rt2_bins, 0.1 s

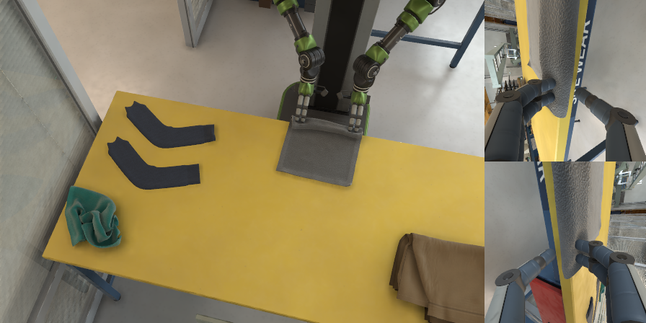R 386 -94 804, 87 0 -50, 50 0 87, 27, tips 0 -23 146, 12 22 147, -12 22 146. L 387 110 804, 87 0 -50, -50 0 -87, 27, tips 0 23 145, 12 -21 146, -12 -22 146. Base. Camera 1405 -36 2328, -45 -14 -88, -23 97 -3

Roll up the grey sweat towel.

0 129 128 129 128 128 128 220 128 130 128 128 127 128 128 127 128 129 128 129 128 128 128 215 128 126 128 128 129 128 128 129 128 128 128 128
